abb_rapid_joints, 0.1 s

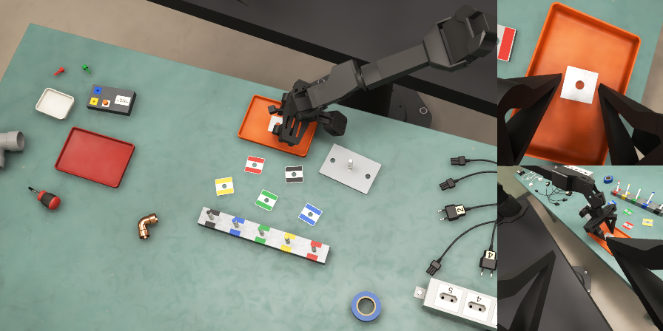R joints 59 -36 137 8 26 168, 220 -182 261, 36 72 -59, 90 -44 2, 66. L joints 55 51 60 16 44 145, 392 -77 16, 8 -46 -88, -99 -15 -1, 48. Camera 955 300 1540, -27 -25 -93, -41 90 -12
T_ROB_R: MoveAbsJ [58.6,-36.2,136.8,8.3,26.1,168.1], vmax, fine, tool0;
T_ROB_R: g_MoveTo 66.0;
T_ROB_L: MoveAbsJ [55.2,51.0,59.8,16.2,44.4,144.6], vmax, fine, tool0;
T_ROB_L: g_MoveTo 47.7;

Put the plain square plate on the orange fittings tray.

T_ROB_L: MoveAbsJ [55.2,51.0,59.7,16.2,45.0,144.7], vmax, fine, tool0;
T_ROB_L: g_MoveTo 53.8;
